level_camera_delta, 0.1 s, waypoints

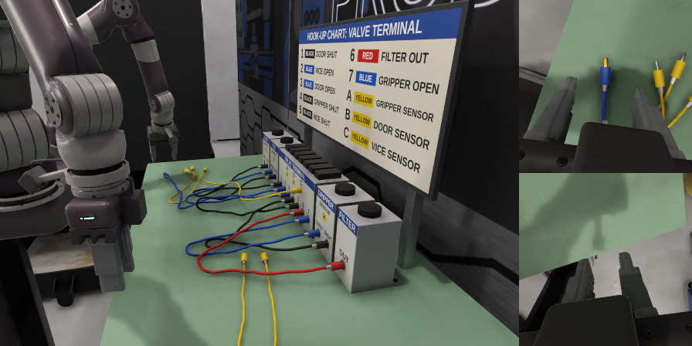R -194 281 375, 0 100 0, 7 0 -100, 30. L -345 362 1140, -16 92 35, 91 0 42, 60. Base. Camera 448, 0 35 94, 100 1 0

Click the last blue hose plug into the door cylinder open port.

R500500500500499499500 L500500500500501500500 B500500500
